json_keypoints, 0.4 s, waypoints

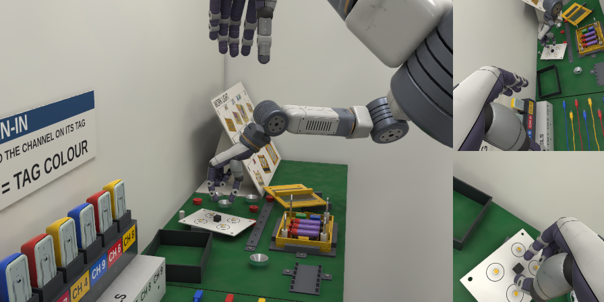R 584 -213 90, -1 15 -99, 100 4 0, 12, tips 15 27 124, 15 65 125, 7 43 74, -10 40 66, -22 39 60. L 440 270 479, 0 0 -100, -42 91 0, 96, tips 15 12 123, 21 -106 124, 4 -106 125, -13 -107 122, -28 -104 102. Base. Camera 307 1038 538, 20 -95 -25, -98 -22 2
{"right": {"points": [584.9, -231.2, 209.1, 567.7, -214.1, 90.5, 599.7, -212.8, 90.3], "thumb": [14.9, 27.3, 124.3], "index": [15.0, 65.4, 125.3], "middle": [6.6, 43.2, 73.9], "ring": [-9.8, 40.3, 65.8], "little": [-21.5, 38.8, 59.5]}, "left": {"points": [440.1, 269.6, 598.9, 415.8, 322.4, 479.0, 464.9, 217.3, 478.9], "thumb": [15.0, 12.0, 123.1], "index": [21.1, -105.7, 124.2], "middle": [4.0, -106.2, 125.3], "ring": [-12.5, -106.9, 121.5], "little": [-28.1, -104.4, 102.2]}, "base": [0.0, 0.0, 0.000]}

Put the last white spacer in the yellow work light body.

{"right": {"points": [631.0, -246.4, 197.1, 626.2, -223.2, 78.4, 653.4, -240.4, 78.3], "thumb": [14.8, 27.7, 124.2], "index": [14.6, 65.6, 126.1], "middle": [6.5, 43.2, 74.0], "ring": [-9.8, 40.3, 66.0], "little": [-21.2, 38.7, 59.6]}, "left": {"points": [440.1, 269.7, 598.9, 415.8, 322.5, 478.9, 465.0, 217.4, 478.8]}, "base": [0.0, 0.1, 0.000]}
